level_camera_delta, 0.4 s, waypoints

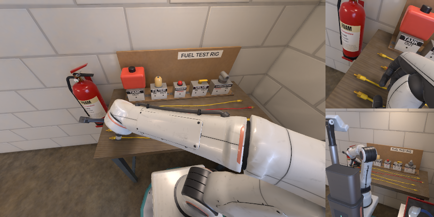R -217 497 304, -30 95 -11, -9 9 99, 12, tips 24 42 155, 25 90 156, 9 62 105, -14 57 94, -31 55 85. Base. Camera 1408, 0 73 68, 100 0 0

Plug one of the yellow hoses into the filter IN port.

R487514495500501500501t500501500i499501500m500500501r500500500l500500500 B500500500
